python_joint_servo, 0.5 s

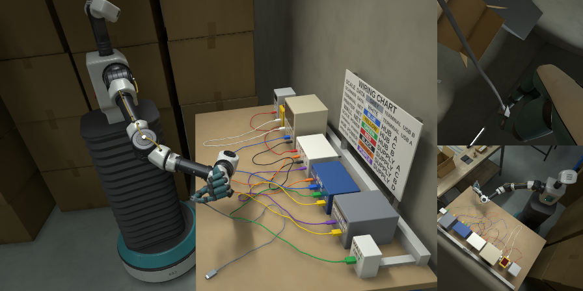R joints 0 62 52 -34 -94 25, 135 -826 1088, -94 -32 10, 34 -91 24, 5, tips 15 32 124, 16 58 126, 6 45 62, -10 43 56, -22 42 51. Torso joints 370. Base. Camera 13 -1457 1658, 25 81 -53, 93 -36 -10
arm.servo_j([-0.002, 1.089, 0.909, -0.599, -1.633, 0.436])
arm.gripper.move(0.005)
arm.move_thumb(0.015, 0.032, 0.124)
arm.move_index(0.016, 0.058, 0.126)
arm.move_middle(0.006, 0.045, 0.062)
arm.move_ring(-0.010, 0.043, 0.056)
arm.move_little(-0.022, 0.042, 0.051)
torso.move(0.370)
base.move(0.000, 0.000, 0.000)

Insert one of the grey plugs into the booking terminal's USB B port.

arm.servo_j([0.083, 1.122, 0.976, -0.810, -1.793, 0.221])
arm.gripper.move(0.000)
arm.move_thumb(0.017, 0.048, 0.119)
arm.move_index(0.018, 0.042, 0.120)
arm.move_little(-0.021, 0.041, 0.051)
